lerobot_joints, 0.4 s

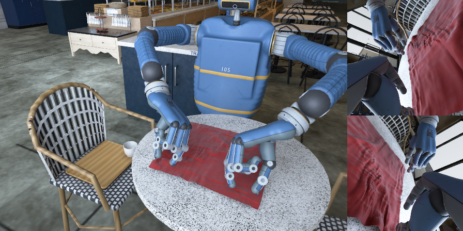R joints 98 11 72 51 -63 -34 -51, 957 23 805, 46 -4 -89, 26 96 9, 25, tips 27 40 198, 27 112 200, 11 70 120, -19 65 107. L joints 93 37 83 56 -55 -42 -82, 968 303 805, 53 4 -85, -23 97 -10, 26, tips 28 -39 198, 27 -112 200, 11 -70 119, -18 -65 107. Torso joints 55. Camera 1571 354 1345, -79 -39 -48, -45 90 1
{"right_j1.pos": 98.3, "right_j2.pos": 10.6, "right_j3.pos": 72.2, "right_j4.pos": 51.3, "right_j5.pos": -63.1, "right_j6.pos": -33.9, "right_j7.pos": -51.0, "right_grip.pos": 16, "right_thumb_x.pos": 27.2, "right_thumb_y.pos": 39.7, "right_thumb_z.pos": 198.1, "right_index_x.pos": 27.5, "right_index_y.pos": 111.5, "right_index_z.pos": 200.0, "right_middle_x.pos": 11.0, "right_middle_y.pos": 69.8, "right_middle_z.pos": 120.0, "right_ring_x.pos": -18.5, "right_ring_y.pos": 64.9, "right_ring_z.pos": 106.6, "left_j1.pos": 93.2, "left_j2.pos": 37.1, "left_j3.pos": 83.1, "left_j4.pos": 55.7, "left_j5.pos": -54.6, "left_j6.pos": -42.2, "left_j7.pos": -82.3, "left_grip.pos": 17, "left_thumb_x.pos": 27.5, "left_thumb_y.pos": -39.4, "left_thumb_z.pos": 198.1, "left_index_x.pos": 27.5, "left_index_y.pos": -112.1, "left_index_z.pos": 199.9, "left_middle_x.pos": 11.2, "left_middle_y.pos": -69.8, "left_middle_z.pos": 119.4, "left_ring_x.pos": -18.3, "left_ring_y.pos": -64.6, "left_ring_z.pos": 106.9, "t1.pos": 55.3}

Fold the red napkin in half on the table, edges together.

{"right_j1.pos": 105.4, "right_j2.pos": 8.4, "right_j3.pos": 58.6, "right_j4.pos": 55.8, "right_j5.pos": -68.8, "right_j6.pos": -27.9, "right_j7.pos": -16.3, "right_grip.pos": 17, "right_thumb_x.pos": 26.8, "right_thumb_y.pos": 39.2, "right_thumb_z.pos": 198.2, "right_index_x.pos": 27.2, "right_index_y.pos": 111.7, "right_index_z.pos": 200.0, "right_middle_x.pos": 10.9, "right_middle_y.pos": 69.8, "right_middle_z.pos": 120.1, "right_ring_x.pos": -18.5, "right_ring_y.pos": 64.9, "right_ring_z.pos": 106.7, "left_j1.pos": 100.2, "left_j2.pos": 37.3, "left_j3.pos": 70.9, "left_j4.pos": 61.2, "left_j5.pos": -61.0, "left_j6.pos": -33.5, "left_j7.pos": -51.3, "left_grip.pos": 17, "left_thumb_x.pos": 27.0, "left_thumb_y.pos": -38.8, "left_thumb_z.pos": 198.1, "left_index_x.pos": 27.3, "left_index_y.pos": -112.3, "left_index_z.pos": 199.9, "left_middle_x.pos": 11.1, "left_middle_y.pos": -69.8, "left_middle_z.pos": 119.5, "left_ring_x.pos": -18.3, "left_ring_y.pos": -64.6, "left_ring_z.pos": 107.0, "t1.pos": 55.3}
